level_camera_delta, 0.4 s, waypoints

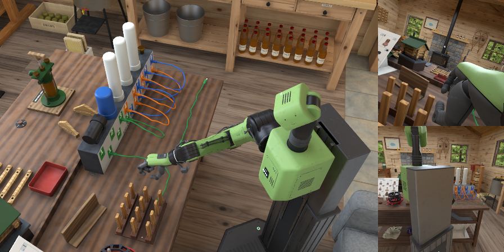R -175 1358 868, -45 86 -24, -89 -42 18, 9, tips 18 30 106, 18 64 108, 6 43 75, -10 40 66. Base. Camera 2345, 0 76 65, 100 0 0

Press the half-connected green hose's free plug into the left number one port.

R552641518488517466501t500500500i500501500m500500500r500500500
